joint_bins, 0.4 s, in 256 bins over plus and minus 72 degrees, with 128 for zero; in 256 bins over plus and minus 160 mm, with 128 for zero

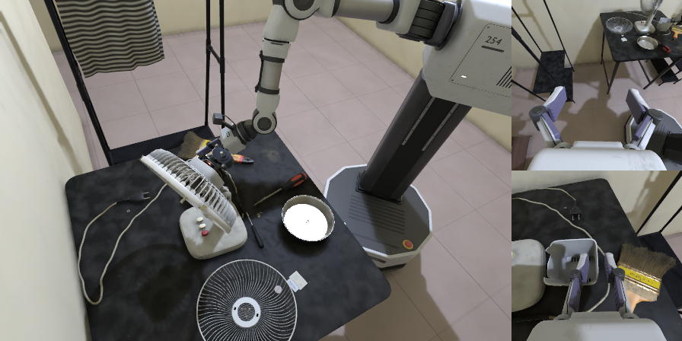R joints 115 59 95 19 49 151, 492 -722 818, 43 -69 -59, -85 -53 0, 27. L joints 151 45 120 60 -23 40, 545 273 1061, 51 -69 -51, -81 -58 -2, 96. Torso joints 663. Camera 1068 -445 1533, -63 -12 -77, -30 95 10

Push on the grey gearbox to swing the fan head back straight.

142 136 136 131 132 115 72 128 128 128 128 128 128 255 128
